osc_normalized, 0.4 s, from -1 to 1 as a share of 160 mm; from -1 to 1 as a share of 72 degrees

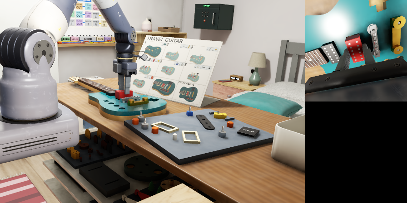R 496 187 72, 0 0 -100, -2 -100 0, 33. Base. Camera -177 -810 354, 62 74 -26, 78 -63 4

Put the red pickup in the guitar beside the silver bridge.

[-0.002, 0.002, -0.061, 0.000, 0.000, 0.000, 0.54, 0.000, 0.000, 0.000]
